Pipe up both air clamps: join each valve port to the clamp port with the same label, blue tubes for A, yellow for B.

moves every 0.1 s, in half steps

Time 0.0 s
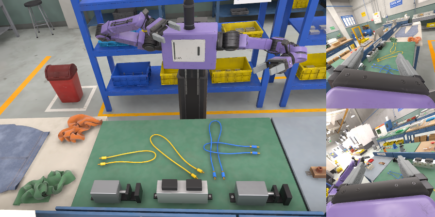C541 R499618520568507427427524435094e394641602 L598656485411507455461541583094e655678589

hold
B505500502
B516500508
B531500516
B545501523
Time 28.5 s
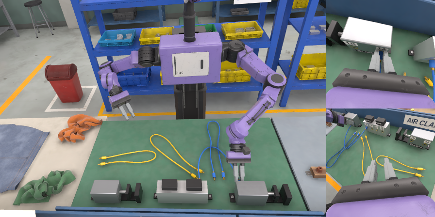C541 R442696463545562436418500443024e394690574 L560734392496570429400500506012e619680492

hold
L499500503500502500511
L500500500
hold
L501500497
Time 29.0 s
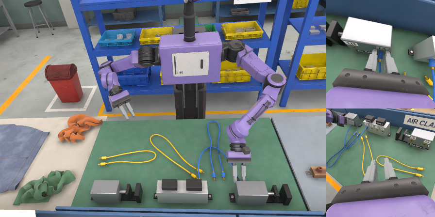C541 R442696463545562435418500443024e394690574 L560734393495570429400500506023e619680492

hold
hold
hold
R491512486500504500500 L500484513
R481524471500510500500 L502468527
R471536457500524500500 L505444547500502500500
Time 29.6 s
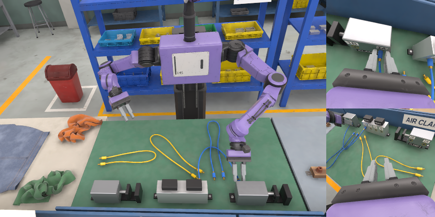C541 R441697461543562435417500445024e394689574 L560732394495570429400500506023e621679493

R468538454500534500500 L503432561500508500500e551474528
R470534458498544501500 L503436561498520501500
R471530462498546501500 L500448551496532501500
R472526465498548501500 L498460541496540501500
R472528465500548500500 L497468537494544502500
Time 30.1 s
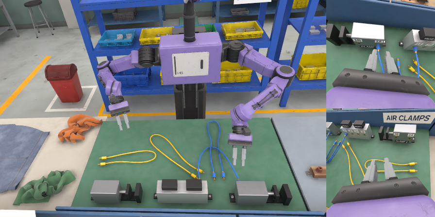C541 R434705452522562425404500472024e392687570 L561719406484569429402500522023e632675500

R470526466500548500500 L497470539496544501500
R471528468498548501500 L499470543494544502500
R472526470498548501500 L501466549494544502500
R473526474500548500500 L502464552495546504500
R471524474500548500500 L503460559495546504500
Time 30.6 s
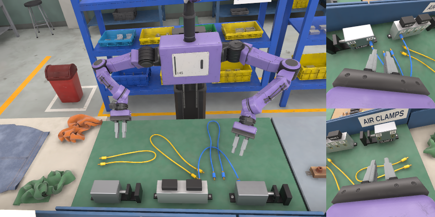C541 R428711445495562422400500507024e389678560 L560713416461566436415500552023e641672510

R472524476500548500500e493360407 L504456563495546504500
R471522479498550501500e512352393 L506454573495544504500
R476522481500548500500 L508450580498544505500
R478520480498548501500 L511446588498538505500
R480520482500548500500 L512444589499530503500
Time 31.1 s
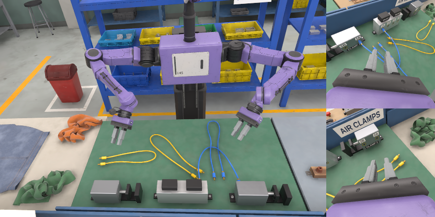C541 R422716440467562428409500542024e391651539 L562702431440562450436500577023e649668523

R482520485500548500500 L509454578
R483518487500548500500 L508466557500510500500
R482518492500546500500 L503480531
R482518492500546500503 L502492512
R483518494500546500500
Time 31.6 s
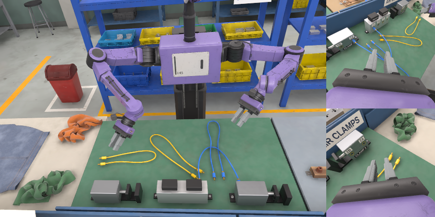C541 R418721437444561444429500571027e401643521 L563695443436562454442501582023e653665532

R483516495500548500500
R487516499500548500500
R485516501500548500500
R485520501500544500500
R483524500500542500500
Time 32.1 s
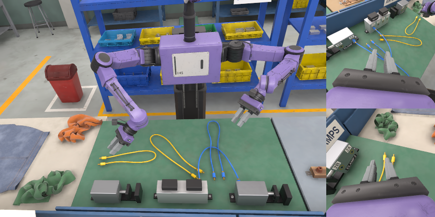C541 R415724437428561468459500591027e411643508 L563695443436562455442500582023e653665532

R480530499500530500500
R480532497500518500500
R484524497500508500500
hold
hold
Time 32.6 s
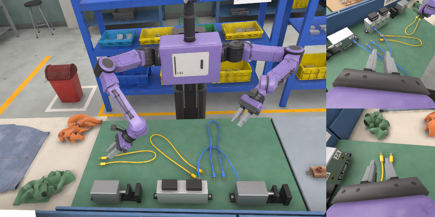C541 R411730436424561479473500596027e414647504 L563695443436562455442500582023e653665532

hold
R490508497
R476520494500502500500
R463534492500504500500
R456544491 L498500501
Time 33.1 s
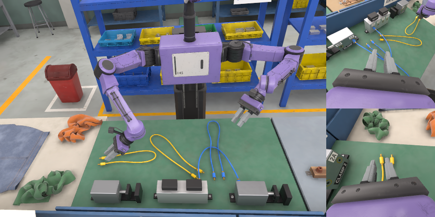C541 R407734435424561480474500597027e413649504 L563695443436562455442500582023e653665532

R460546491498504501500
R470544494
R482536496
R489530498500500500500
R493518498
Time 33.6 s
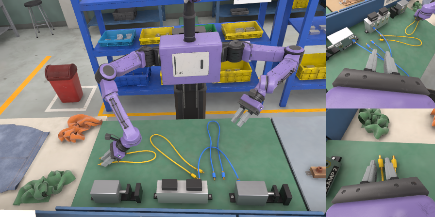C541 R402742434423561481476500597027e413656502 L563696443436562455442500582023e653665532

hold
hold
R500500500500500500474
hold
hold
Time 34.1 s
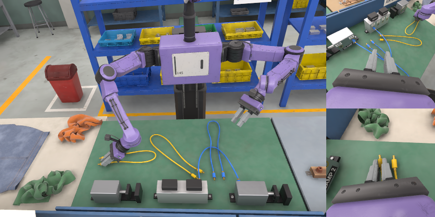C541 R401743434423561481476500597013e413656502 L563696443436562455442500582023e653665532

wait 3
R500478500
R500452500
R502416499
R502392499500500500500
R506376493500494500500
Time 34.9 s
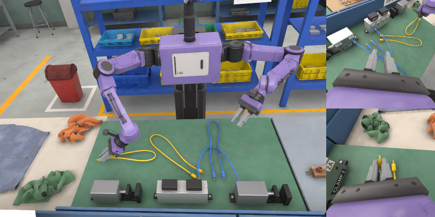C541 R402731434423561480475500597013e411650505 L563696443436562455442500582023e653665532

R509372490501486497500
R517386483501474497500
R525406476502464495500
R532432471502456495500
R540450470504454494500
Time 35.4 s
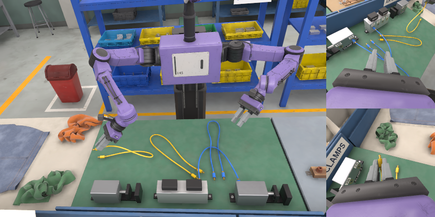C541 R406708430430563466457500590013e406639515 L563696443436562455443500582023e653665532

R546466470504454494500
R555474471504454494500
R562482473504452494500
R570486476504452494500
R579492482504452494500
